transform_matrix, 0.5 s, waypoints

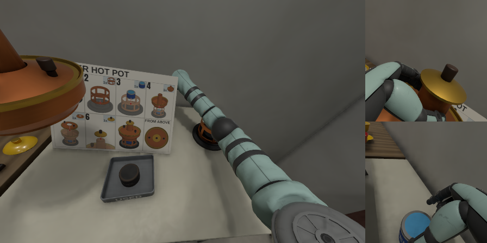R 742 -213 64, -12 46 -88, 97 25 0, 54, tips 12 -6 105, 13 84 105, 6 36 62. L 529 87 363, 34 -88 -34, -93 -36 0, 44, tips 12 -10 104, 17 -66 105, 3 -67 105. Base. Head -32 26. Camera 236 -48 425, 60 -47 -65, -50 -85 16
right matrix: -0.222 0.968 -0.121 0.742 0.851 0.253 0.460 -0.213 0.475 -0.001 -0.880 0.064; gripper: 0.054; thumb: 0.012 -0.006 0.105; index: 0.013 0.084 0.105; middle: 0.006 0.036 0.062
left matrix: 0.118 -0.934 0.336 0.529 -0.316 -0.356 -0.879 0.087 0.942 -0.003 -0.337 0.363; gripper: 0.044; thumb: 0.012 -0.010 0.104; index: 0.017 -0.066 0.105; middle: 0.003 -0.067 0.105
base: 0.000 0.000 0.000
head: -0.550 0.449

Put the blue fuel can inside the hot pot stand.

right matrix: -0.229 0.965 -0.126 0.744 0.849 0.261 0.459 -0.213 0.476 -0.002 -0.880 0.049; gripper: 0.040; thumb: 0.012 0.005 0.105; index: 0.013 0.073 0.105
left matrix: 0.117 -0.934 0.337 0.528 -0.314 -0.356 -0.880 0.088 0.942 -0.003 -0.335 0.364; gripper: 0.029; thumb: 0.017 -0.045 0.094; index: 0.017 -0.044 0.100; middle: 0.004 -0.054 0.102
